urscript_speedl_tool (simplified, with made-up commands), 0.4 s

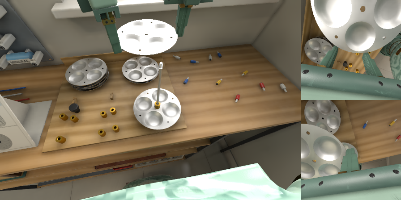R 83 183 355, 0 100 2, 99 0 11, 0. L -97 185 311, 2 100 2, 36 1 -93, 62. Base. Camera 439, 0 84 55, 100 0 0

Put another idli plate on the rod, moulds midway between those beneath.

right: speedl(in_tool([-0.142, 0.031, -0.033, -0.01, 0.00, -0.33]), a=5)
right: rq_move(255)
left: speedl(in_tool([-0.006, 0.204, -0.031, 0.02, -0.02, -0.33]), a=5)
left: rq_move(111)
set_base([0.000, 0.000, 0.000])
